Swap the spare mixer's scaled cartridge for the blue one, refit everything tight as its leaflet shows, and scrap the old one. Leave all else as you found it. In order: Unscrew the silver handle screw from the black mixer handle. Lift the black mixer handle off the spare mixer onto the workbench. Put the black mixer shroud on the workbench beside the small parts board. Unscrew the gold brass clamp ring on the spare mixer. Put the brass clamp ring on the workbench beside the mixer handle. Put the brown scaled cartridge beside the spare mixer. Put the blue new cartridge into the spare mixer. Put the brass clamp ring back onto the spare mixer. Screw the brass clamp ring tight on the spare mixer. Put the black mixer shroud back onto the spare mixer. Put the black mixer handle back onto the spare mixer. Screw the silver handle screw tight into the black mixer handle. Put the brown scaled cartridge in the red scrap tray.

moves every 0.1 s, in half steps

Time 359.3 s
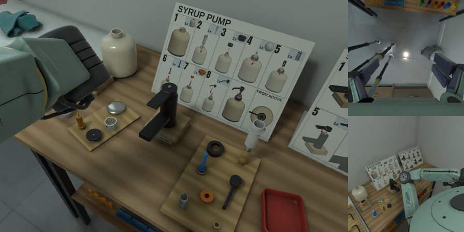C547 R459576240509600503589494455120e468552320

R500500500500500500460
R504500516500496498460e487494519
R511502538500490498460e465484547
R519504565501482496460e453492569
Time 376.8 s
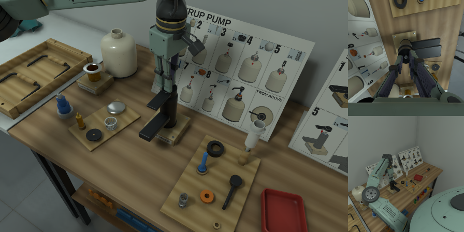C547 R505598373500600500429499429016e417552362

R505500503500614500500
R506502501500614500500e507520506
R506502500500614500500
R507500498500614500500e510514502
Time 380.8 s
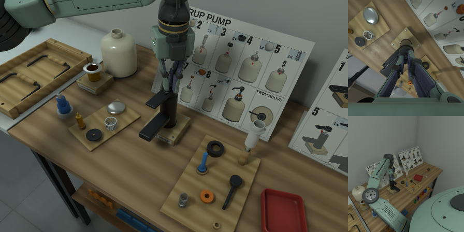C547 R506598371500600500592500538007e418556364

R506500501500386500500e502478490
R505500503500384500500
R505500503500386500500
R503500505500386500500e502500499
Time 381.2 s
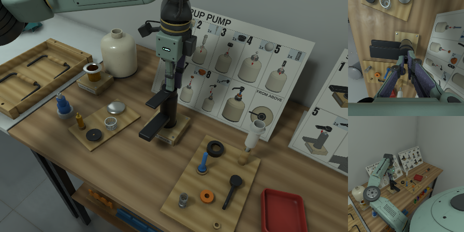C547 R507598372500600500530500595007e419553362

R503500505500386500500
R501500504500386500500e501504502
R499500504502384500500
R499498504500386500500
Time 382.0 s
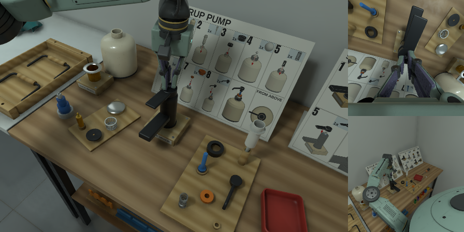C547 R506598374500600500401500513007e418552362

R496498499500386500500
R494498499500386500500e495502503
R495498497500386500500
R497498497500394500500
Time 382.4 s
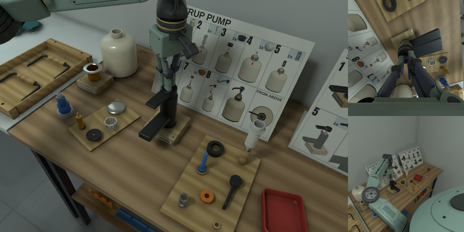C547 R505598373500600500426500433007e417553363

R499498498500432500500
hold
hold
hold
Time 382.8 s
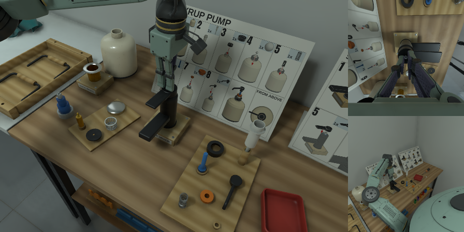C547 R505598373500600500449500414007e416552362

R500500500500500500514
R500500500500500500508
hold
R500500500
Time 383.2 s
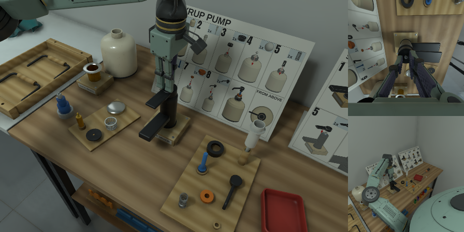C547 R505598373500600500449500414016e416552362

R500500500500526500500
R501500502500572500500
R505500505500604500500e506522508
R505500503500614500500
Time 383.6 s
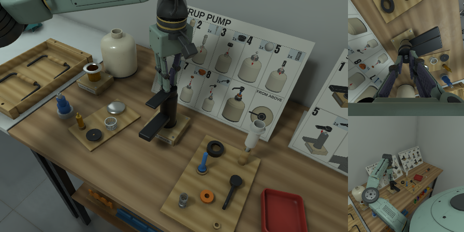C547 R505598374500600500410500456016e417555363

R506500501500614500500e509516504
R506502501500614500500
R506500500500614500500e510516502
R507500498500614500500
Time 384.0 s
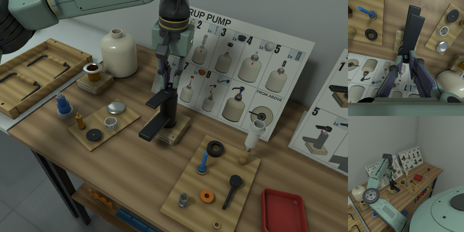C547 R507598374500600500409500541016e419559364

R505500495500614500500e510514502
R503500495500612500500
R503500495500612500500e505514503
R503502495500614500500
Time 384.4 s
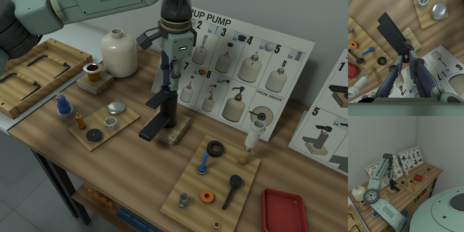C547 R508598373500600500472500596016e421562365

R501500494502614500500e501512502
R500500494500612500500e498500500
R498498493500616500500e492490498
R497500495500616500500e492496500
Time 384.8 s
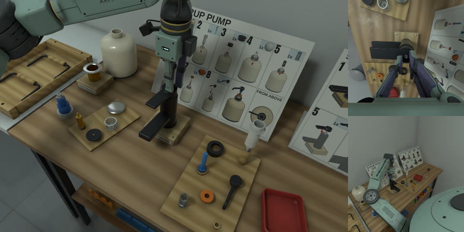C547 R507598371500600500555500583016e421563365

R495500495500616500500
R495500497500614500500e495504503
R494500499500616500500e490488499
R494500500500614500500e492492500
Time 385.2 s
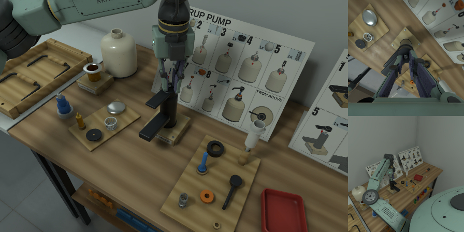C547 R506598370500600500599500511016e420563366

R494500500500616500500
R494502500500614500500e495506503
R495500503500614500500e492488498
R495498505500614500500e496492499
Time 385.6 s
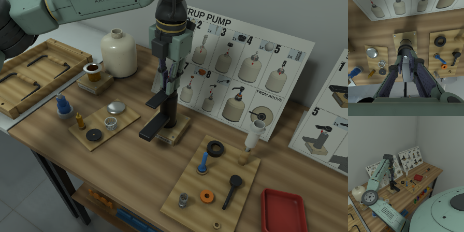C547 R505598371500600500572500431016e418563366

R497500503500590500500
R500502502500542500500
hold
hold
R500500500500500500484
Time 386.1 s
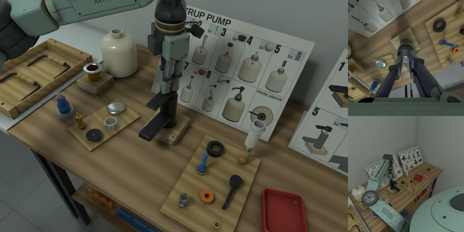C547 R505598371500600500549500413016e418564366

hold
hold
hold
hold
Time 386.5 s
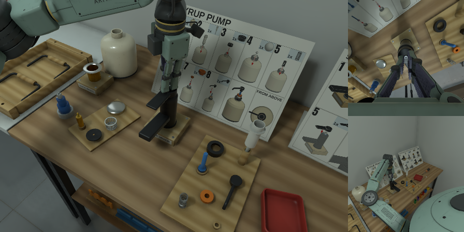C547 R504598371500600500549500413008e418564366

hold
R500500498500492500500
R503498497500452500500e499492498
R503498495500408500500
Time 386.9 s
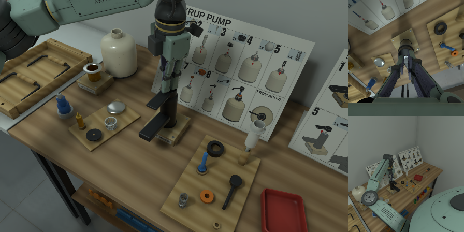C547 R505598371500600500562500421008e418563366

R505498495500388500500e500482494
R507498496500384500500
R507498498500386500500e500480492
R506498500500386498500
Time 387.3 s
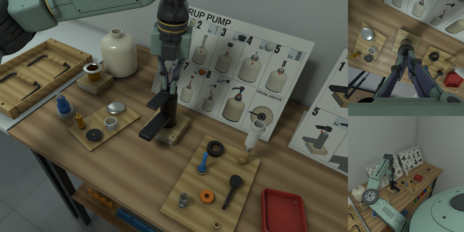C547 R506598371500600500600500497008e419559365

R506498500500388498500e500478492
R506498501500386500500
R506498501500386500500e502478490
R505498503500384500500
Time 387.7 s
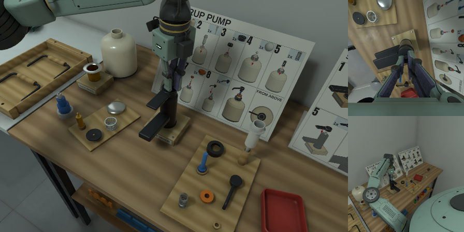C547 R507598371500600500567500574008e419555363

R505498505500386500500e502478490
R503498505500384500500e503494497
R501498504500386500500
R500498506500384500500
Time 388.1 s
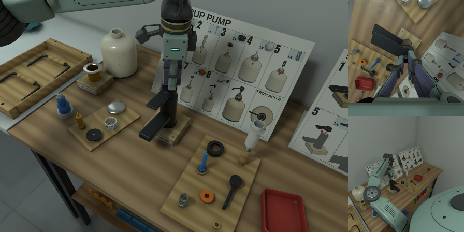C547 R507598372500600500487500599008e419553362

R499498506500386500500e500500500
R497498503500384500500
R497498503500386500500
R495498503500386500500e500500502
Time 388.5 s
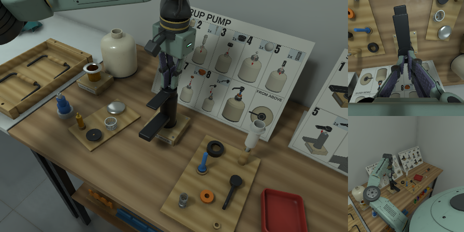C547 R507598374500600500415500553008e418552362

R496498501500386500500
R494498500500386500500e495502503
R494498499500384500500
R495498497500384500500
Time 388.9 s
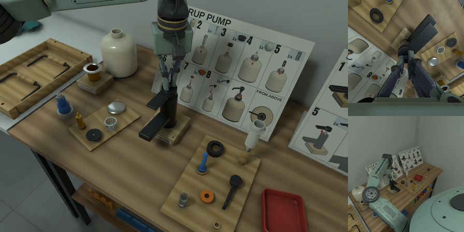C547 R505598374500600500405500470008e417552362

R495498497500386500500e497504503
R497498495500396500500
R499498498500434500500
R500498498500476500500
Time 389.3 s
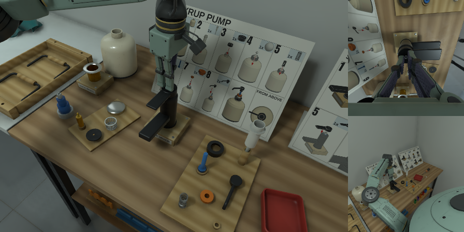C547 R505598373500600500448500415008e416552362

hold
hold
R500498500500500500515
R500498500500500500508
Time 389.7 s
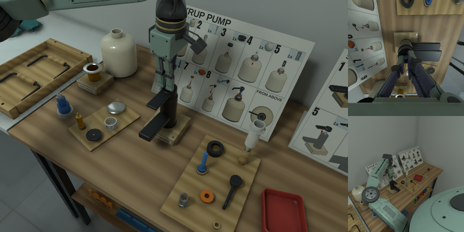C547 R505598373500600500450500414009e416552362

hold
hold
R500502500500508500500
R501500502500548500500
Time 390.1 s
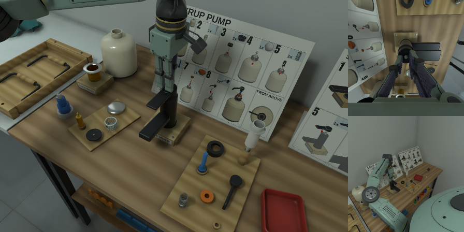C547 R505598373500600500447500415016e416552362

R503500505500592500500
R505500503498612500500e508522508
R505502503500614500500
R506500501500616500500e509518504
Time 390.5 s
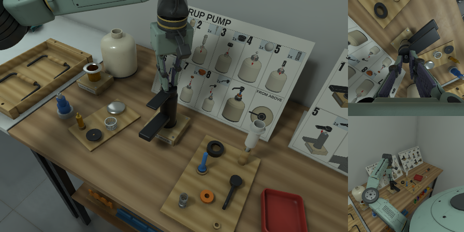C547 R506597374500600500403500476016e418557364

R506502500500614500500
R507500498500616500500e510516502
R507500498500616500500
R505500497500614500500e508512502
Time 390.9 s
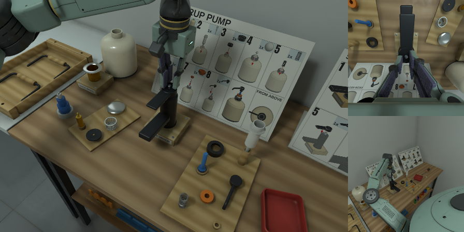C547 R507597373500600500419500559016e420561365

R503502495500614500500
R501500494502614500500e506512501
R502500492500614500500
R502500492500616500500e500500500
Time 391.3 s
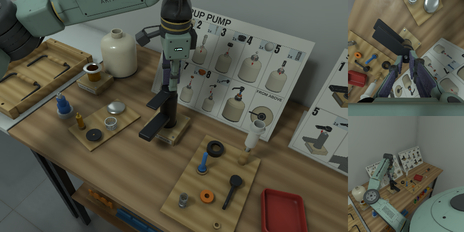C547 R507598372500600500493500600016e422564366

R500500494500616500500e494486499
R497500495500614500500e492496500
R495502495500614500500
R495502497500612500500e495502503
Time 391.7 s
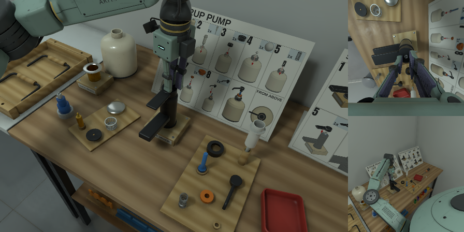C547 R507598371500600500572500569016e421564366

R494500499500614500500e490488499
R494498499500614500500e492494500
R494500499500616500500
R494500500500616500500e495504503
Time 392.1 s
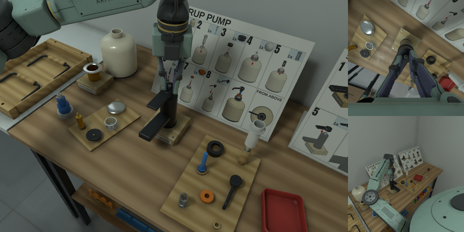C547 R506598370500600500599500489016e420564366

R493502502500614500500e490490499
R495500503500614500500e492496500
R497500503500608500500
R499500504500564500500
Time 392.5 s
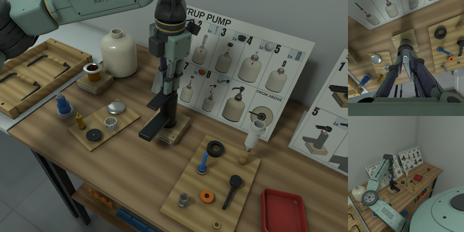C547 R505598371500600500558500418016e419564366

R500500502500522500500
R500500500500504500500
R500500500
hold
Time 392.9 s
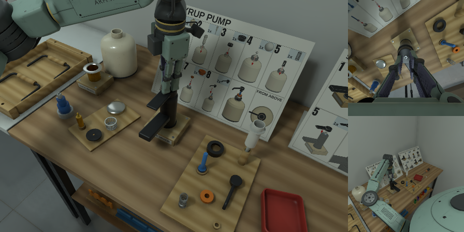C547 R505598371500600500549500413016e419565367

R500500500500498500484
hold
R500500500500500500500
hold
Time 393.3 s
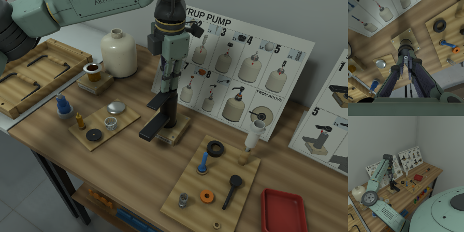C547 R504598371500600500549500413008e419565367

hold
hold
R500500498500492500500e499492498
R503500497500456500500e495488497
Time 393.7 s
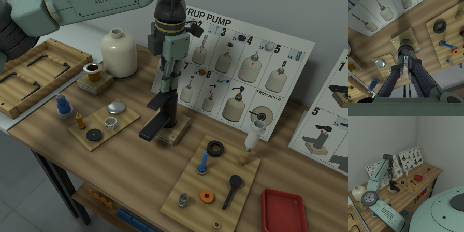C547 R505598371500600500555500416008e418564367

R503498495500416500500
R505498495500396500500e497486495
R505498495500392500500
R507498498500392500500e500480492
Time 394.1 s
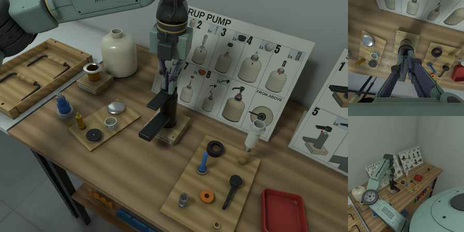C547 R505598371500600500598500479007e419561366

R506498500500396500500
R506498500500392500500e500480492
R506498501500392498500
R506498501500392500500e500480492
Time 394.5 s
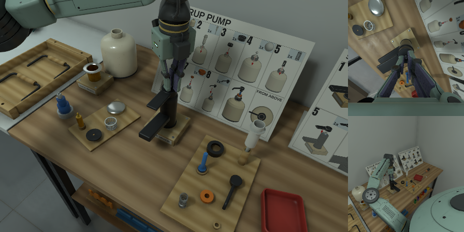C547 R507598371500600500582500557007e419557364

R505496503500394500500
R505496503500392500500e502478490
R503496505502392500500
R503496505502394500500
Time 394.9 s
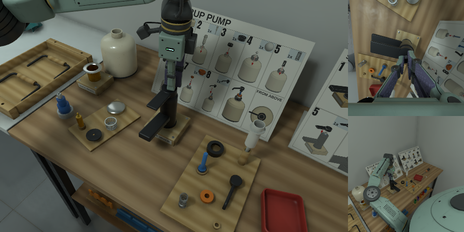C547 R507598372500600500515500599007e419553362

R501496504500394500500e500500498
R499496506500392498500
R499496504500396500500
R497496503500396500500e500500502
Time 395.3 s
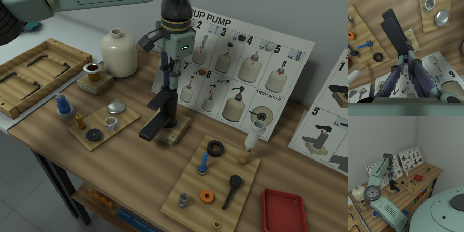C547 R507598373500600500439500579007e419552362

R497496503500394500500
R495494503500392500500
R496494501500392500500e496502501
R496494501500392500500
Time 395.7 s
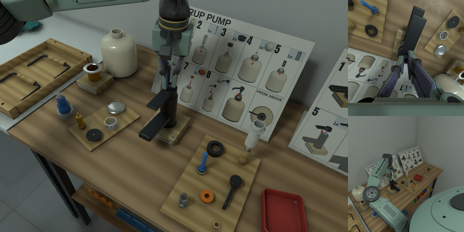C547 R506598374500600500400500509007e418553362

R494494499500392500500e496500501
R495494497500394500500
R497494497500402500500
R499494498500440500500
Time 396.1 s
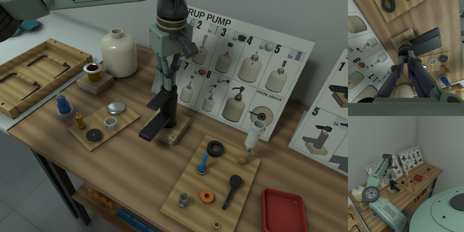C547 R505597373500600500420500439007e417552362

R499496498500478500500
R500502500
hold
hold
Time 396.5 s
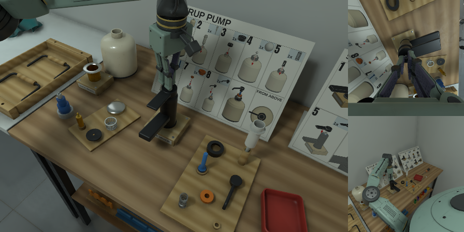C547 R505597373500600500423500436007e417551362

hold
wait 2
R500500500500500500536
hold
hold
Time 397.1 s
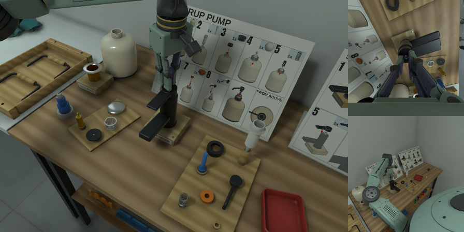C547 R505597373500600500423500436015e417551362

hold
hold
hold
hold
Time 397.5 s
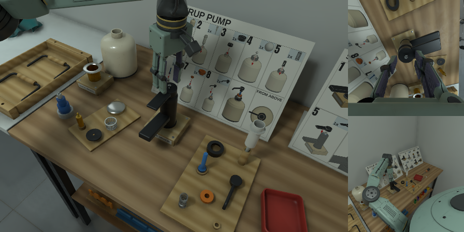C547 R505597373500600500423500436044e417551362

hold
R500488500500504500500
R499466498500510498500
R497462495504532499500
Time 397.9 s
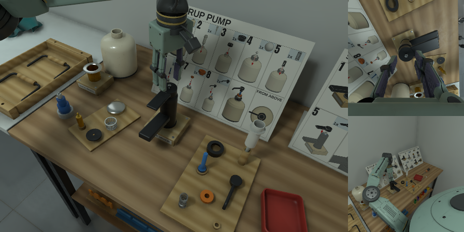C547 R505594373500600500421500439044e417550361

R497482495509566498500
R498498493509588498500e485508509
R496502493511596499500
R496500491512596501500e483510508
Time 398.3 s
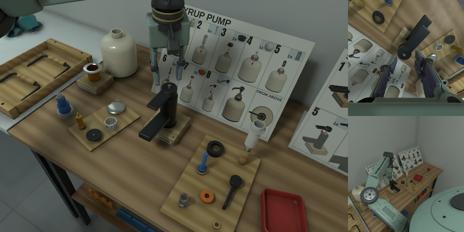C547 R504591372504600506400504494044e414551363

R496502491514600502500e483510508
R496502491515598504500e485512509
R496502493517596506500e488510507
R496502491516598508500
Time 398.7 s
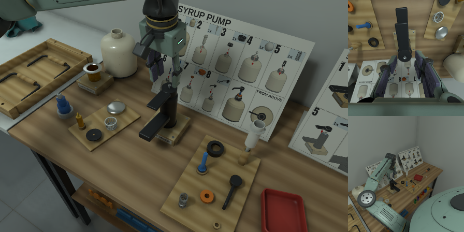C547 R503592370508599514423498564044e411554365

R496500491518598511500e488508505
R496500493520594511500e486504505
R496502491519596513500
R496502491519594515500e488508505
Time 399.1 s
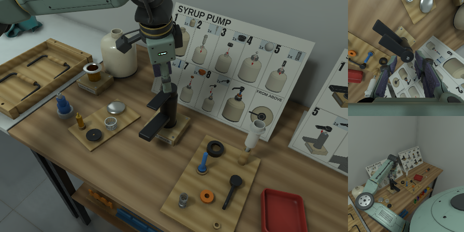C547 R502592368513597520487481597044e408556366

R496502493523594516500e487504503
R496500491525596517500
R496500491524596519500e489504503
R496502493526592521500e489500501
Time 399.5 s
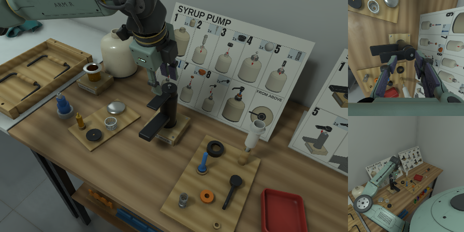C547 R501592366517595527556468576044e405557367

R496502491527592523500
R496502491527592525500e494500500
R496500493528590526500e488494499
R496500493530588526500
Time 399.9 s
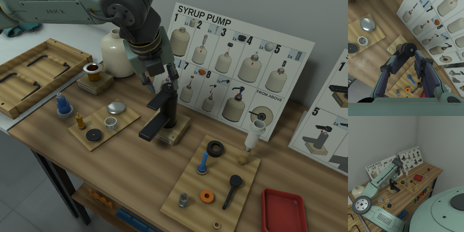C547 R501592364521592533595473515044e403557367

R496500491532590529500
R496508491528582528500e490498499
R498522493523564524500e489500501
R497532497516544517500
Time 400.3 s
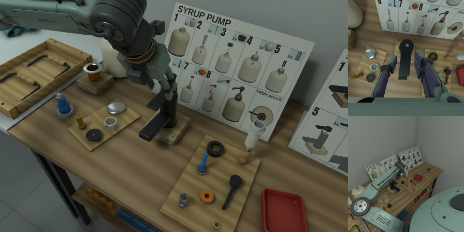C547 R500594362525589539589496454044e401557367

R499540498506520508500
R500532500
hold
R500502498
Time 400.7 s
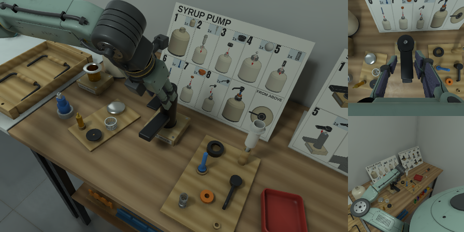C547 R500600362525588539584500446044e400560368

hold
hold
hold
R500500502500500500460
R500500502500500500460
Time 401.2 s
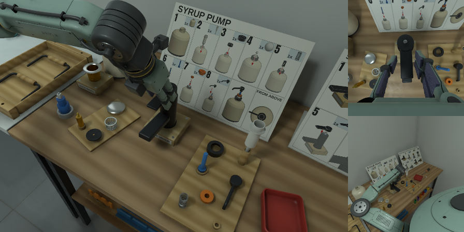C547 R500601362525588539584500446043e400560368

R500500500500500500460
R500500500500500500461
hold
hold
